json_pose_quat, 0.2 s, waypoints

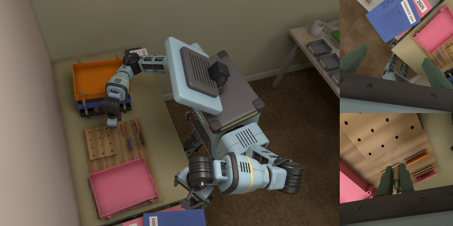R 458 -234 153, 1 0 -100, -41 -91 0, 14. L 358 371 569, 1 -1 -100, 45 -89 1, 110. Base. Camera 649 627 1611, -29 -47 -83, -91 42 8
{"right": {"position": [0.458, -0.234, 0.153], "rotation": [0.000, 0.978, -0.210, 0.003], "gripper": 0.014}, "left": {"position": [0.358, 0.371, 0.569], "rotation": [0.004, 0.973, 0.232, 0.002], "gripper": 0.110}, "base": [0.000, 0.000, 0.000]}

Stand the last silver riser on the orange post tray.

{"right": {"position": [0.433, -0.270, 0.187], "rotation": [0.000, 0.977, -0.214, 0.002], "gripper": 0.000}}
